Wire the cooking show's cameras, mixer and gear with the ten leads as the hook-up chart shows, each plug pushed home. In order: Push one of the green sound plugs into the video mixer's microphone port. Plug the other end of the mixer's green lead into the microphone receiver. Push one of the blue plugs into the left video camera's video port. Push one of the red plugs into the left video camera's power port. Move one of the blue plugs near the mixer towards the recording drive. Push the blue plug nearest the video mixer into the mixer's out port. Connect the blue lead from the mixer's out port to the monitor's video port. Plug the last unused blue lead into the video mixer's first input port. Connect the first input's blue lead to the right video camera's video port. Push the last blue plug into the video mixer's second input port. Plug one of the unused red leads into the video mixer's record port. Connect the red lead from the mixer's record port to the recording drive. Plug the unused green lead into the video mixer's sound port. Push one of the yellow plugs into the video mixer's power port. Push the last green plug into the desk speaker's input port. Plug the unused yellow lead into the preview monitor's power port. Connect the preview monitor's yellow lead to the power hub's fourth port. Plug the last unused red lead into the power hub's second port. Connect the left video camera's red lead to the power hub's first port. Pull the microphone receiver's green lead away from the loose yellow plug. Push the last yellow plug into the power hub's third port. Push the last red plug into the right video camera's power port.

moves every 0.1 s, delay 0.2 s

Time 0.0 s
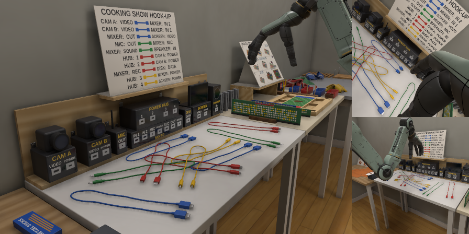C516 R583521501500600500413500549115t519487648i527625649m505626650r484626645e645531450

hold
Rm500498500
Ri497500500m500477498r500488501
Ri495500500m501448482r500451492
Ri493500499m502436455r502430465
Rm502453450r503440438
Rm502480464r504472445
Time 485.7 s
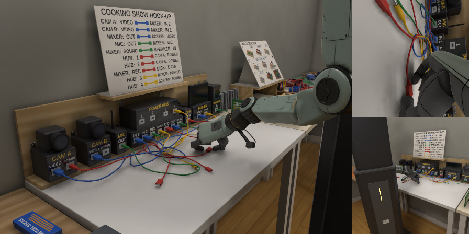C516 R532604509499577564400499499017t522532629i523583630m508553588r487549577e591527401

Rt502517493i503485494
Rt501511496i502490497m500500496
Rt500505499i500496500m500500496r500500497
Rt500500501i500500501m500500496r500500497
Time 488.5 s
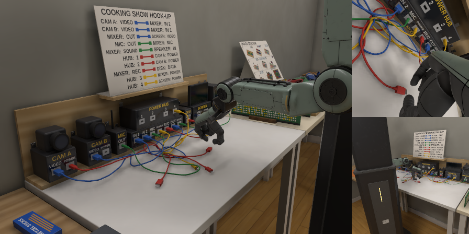C516 R535596507524595518439500579013t522534628i523579631m508553589r487549580e593528406

R501498499496530509500
R501499499497531510500
R501499498498531510500
R499499498499530510500
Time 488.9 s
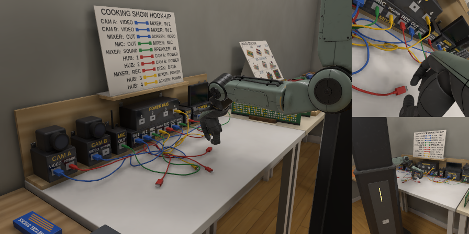C516 R535596506515599502479501598013t522534628i523579631m508553589r487549580e591528409

R499500499500531509500
R499501499501531509500
R499501498503531509500
R499500498504531508500
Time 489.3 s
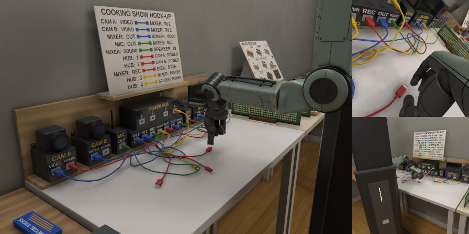C516 R535596505499600498526502596013t522534628i523579631m508553589r487549580e589528412

R498500499504531508500
R498501499505532507500
R498501499506533507500
R497502497507533506500
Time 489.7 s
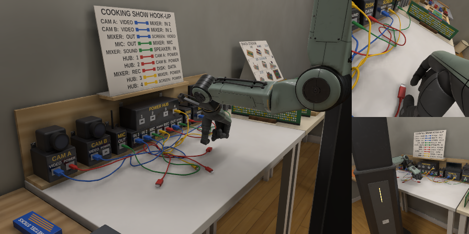C516 R534596505487599509568503573013t522534628i523579631m508553589r487549580e586528415

R497502497507534504500
R496503497506535502500
R495505496505536501500
R494505496504535501500
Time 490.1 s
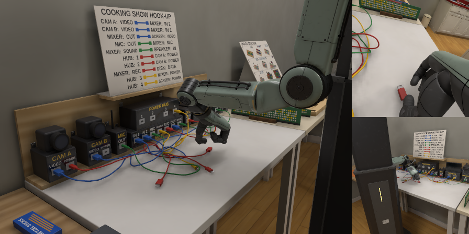C516 R533597504488596527596503529013t522534628i523579631m508553589r487549580e579528422

R495504497503529500500
R497502498502520499500
R499501499500510500500
R500500499
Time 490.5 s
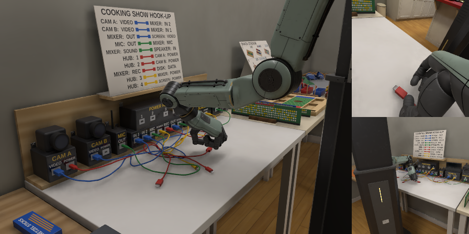C516 R531599503503593536598503482013t522534628i523579631m508553589r487549580e565525432

hold
hold
R500505503500502500500
R500510505500504500500
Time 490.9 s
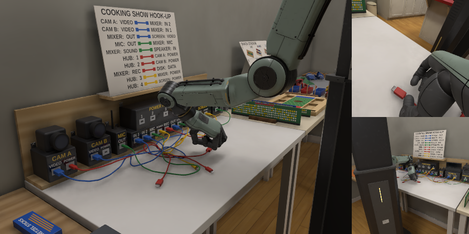C516 R531599503505593536597503477013t522534628i523579631m508553589r487549580e562524434

R500513505500504500500
R500514504499503501500
R500510502500502501500
R500506500500501500500
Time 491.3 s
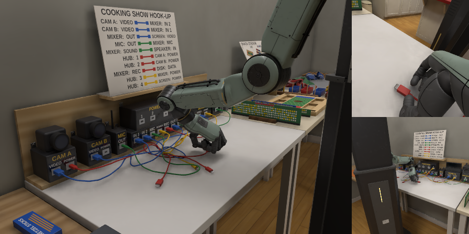C516 R531603505507593536596503472013t522534628i523579631m508553589r487549580e560523437

hold
hold
hold
Rt500503500i501496500
Rt500505500i501495500
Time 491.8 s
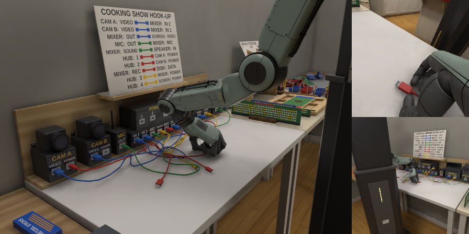C516 R531606505507593535596504471013t522534628i523579631m508553589r487549580e558522439

Ri501495500
Ri501495500
Ri500495500
Rt500501500i500495500
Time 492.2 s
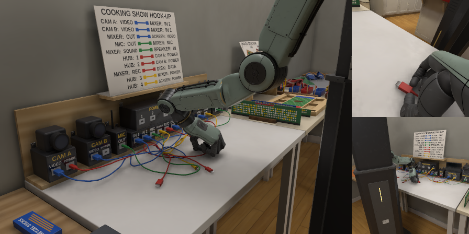C516 R531606505507593535596504471006t522538628i524574631m508553589r487549580e558522439

Rt500501499i500496498
Rt501511494i502489493m500500497r500500497
Rt502519489i504482487m500499496r500500496
Rt503522488i504480487
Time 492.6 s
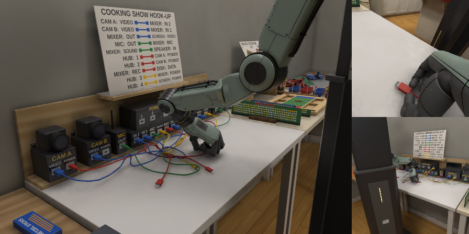C516 R531606505507593535596504471004t522539628i524570631m508553589r487549580e558522439

Rt503523488i505478486m500500496r500500497
Ri504477486m500500496r500500497
Rm500500496r500500497
Rm500500496r500501497
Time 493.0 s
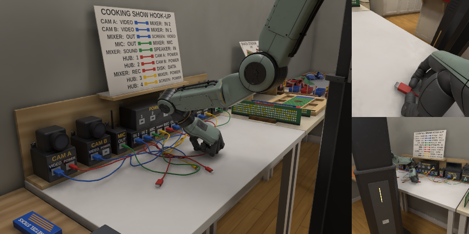C516 R531606505507593535596504471002t522540628i525570631m508552584r487549575e558522439

Rm500500496r500501497
hold
Rt504523487m500501497r500501497
R500499500
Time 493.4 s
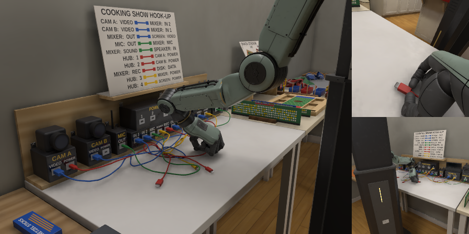C516 R531606505507593535596504471002t522540628i525570631m508552579r487550571e558522439

R500497500500499500500
R500493500500496500500m500501499r500501498
R500489498500491500500
R500489497500489500500
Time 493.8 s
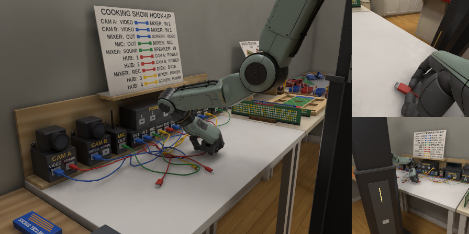C516 R531605505507593535596504472003t522540628i525570631m508553577r487550569e558522438

R500492498500490500500
R499495499500493500500
hold
hold
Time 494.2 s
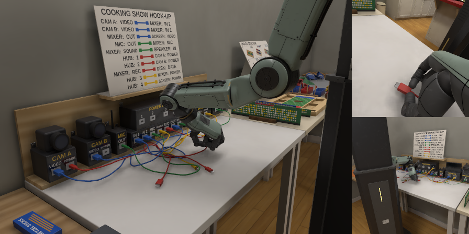C516 R531600504501594535599504487003t522540628i525570631m508554576r486551567e564524433

hold
hold
R497496500501495500500
R492492501501489500500
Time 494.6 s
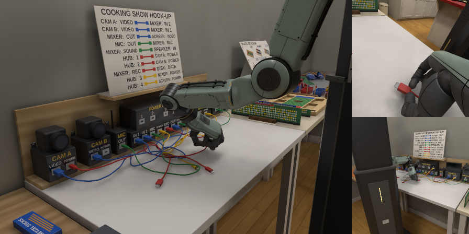C516 R531600504501593536599504488003t522540628i525570631m508554576r486551567e564525432

R488488501501483501500
R485485502501478501500
R484483502502476501500
R483483502502476501500
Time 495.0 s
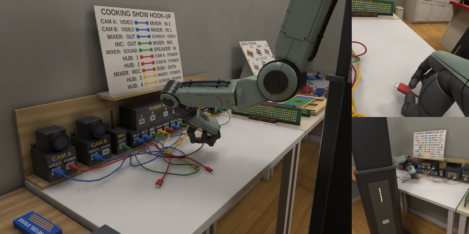C516 R526596505493593536600504508003t522540628i525570631m508554576r486551567e567526429

R482483504501476501500
R479483505501476501500
R474484508501476501500
R469484511501476502500
